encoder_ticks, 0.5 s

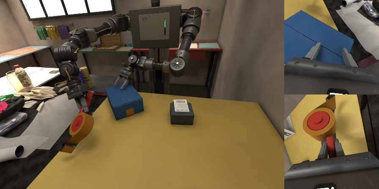R joints 83 29 -91 54 -52 7 -54, 749 -257 960, 39 34 -85, -9 -91 -41, 22. L joints 49 -7 -95 99 -2 -81 76, 426 -208 919, 67 -41 -62, -52 -85 0, 70. Torso joints 796. Base. Camera 1167 187 1366, -80 -25 -54, -25 97 -8
2989,2378,1010,2661,1452,2124,1433,22,2602,1967,970,3170,2030,1121,2912,70,796,0,0,2048

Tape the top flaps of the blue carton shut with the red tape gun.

2975,2417,1103,2678,1394,2181,1493,0,2589,1969,976,3158,2036,1130,2895,70,796,0,0,2048
